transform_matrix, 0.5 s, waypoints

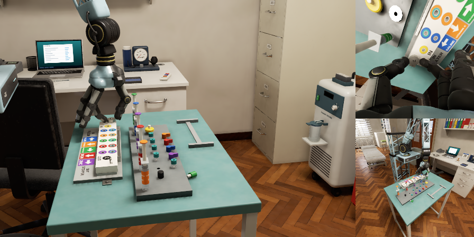R 488 -48 63, 1 0 -100, -96 -26 -1, 26, tips 0 -26 176, 30 105 172, 0 23 178, -30 101 173. Camera 395 -1228 466, 25 91 -34, 96 -27 -1
matrix: 0.263 -0.965 0.007 0.488 -0.965 -0.263 0.002 -0.048 0.000 -0.007 -1.000 0.063; gripper: 0.026; thumb: 0.000 -0.026 0.176; index: 0.030 0.105 0.172; middle: 0.000 0.023 0.178; ring: -0.030 0.101 0.173

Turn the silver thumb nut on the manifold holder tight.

matrix: 0.935 -0.355 0.003 0.487 -0.355 -0.935 0.002 -0.049 0.003 -0.003 -1.000 0.064; gripper: 0.035; thumb: 0.000 -0.030 0.176; index: 0.030 0.122 0.159; middle: 0.000 0.028 0.178; ring: -0.030 0.122 0.159
